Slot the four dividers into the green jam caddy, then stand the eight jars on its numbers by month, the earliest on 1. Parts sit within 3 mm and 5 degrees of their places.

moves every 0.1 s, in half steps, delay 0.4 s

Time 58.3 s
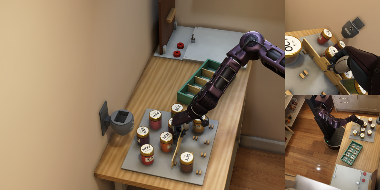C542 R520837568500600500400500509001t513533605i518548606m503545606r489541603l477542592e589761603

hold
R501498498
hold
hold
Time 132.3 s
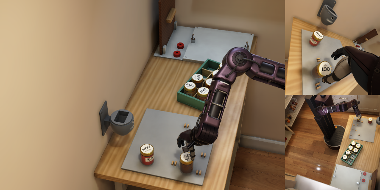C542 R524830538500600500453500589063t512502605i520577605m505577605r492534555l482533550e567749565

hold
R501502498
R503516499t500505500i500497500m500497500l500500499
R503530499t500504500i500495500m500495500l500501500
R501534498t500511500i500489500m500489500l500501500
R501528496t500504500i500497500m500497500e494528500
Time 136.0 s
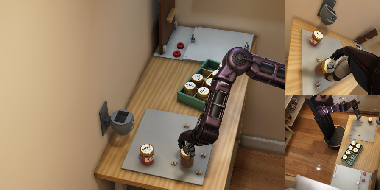C542 R524829538500600500453500588046t512510604i520568605m505568605r491536547l482535543e567749565

R524476597500506500500e543454555
R526480605500508500500e547468566
R525484606501508498500e548482570
R525488606503508499500e550488569
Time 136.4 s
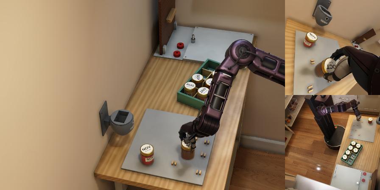C542 R526824546500600500455500589046t512510604i520568605m505568605r491536547l482535543e570745570

R525488606502508501500e554492566
R526488605502508501500e557494563
R526486605500510500500
R526486605500510500500
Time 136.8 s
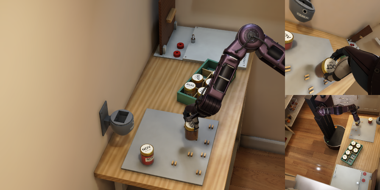C542 R531821568500600500460500592046t512510604i520568605m505568605r491536547l482535543e580738582

R526488605500510500500
R523486606502508501500
R523488606502508501500
R526488605503510499500
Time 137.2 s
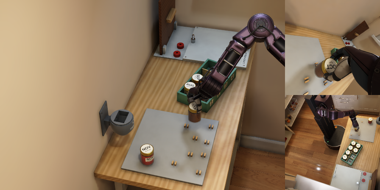C542 R536819590500600499466500594046t512510604i520568605m505568605r491536547l482535543e591737596

R526486605503510499500e556530543
R524486604502510501500e557536541
R526488605500508500500e552540537
R526486605500508500500e545534528
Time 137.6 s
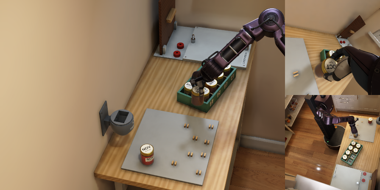C542 R541817612500600500471500596046t512510604i520568605m505568605r491536547l482535543e604739606

R524486604502508501500e538536523
R524488604502508501500e527536519
R526494605502508501500e520532514
R525502602502508501500e511534511
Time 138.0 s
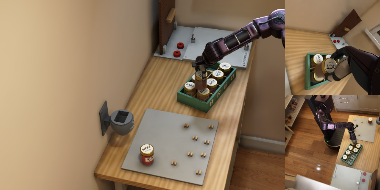C542 R546815634501600500477501597046t512510604i520568605m505568605r491536547l482535543e615745614

R522520588502506501500e498544510
R515540570502506501500e493554508
R508548540e490544505
R502542511e493526502
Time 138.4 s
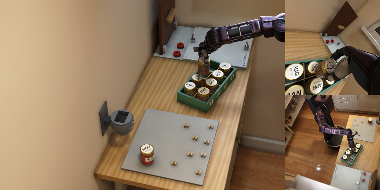C542 R552814656500600500483500599046t512510604i520568605m505568605r491536547l482535543e621752618

R500526496
R500512494
hold
hold
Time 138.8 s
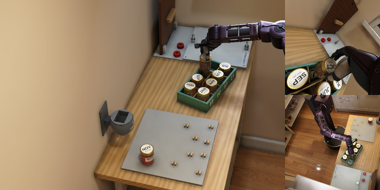C542 R555822669501600500486500599046t512510604i520568605m505568605r491536547l482535543e620762619

hold
hold
hold
R500494494
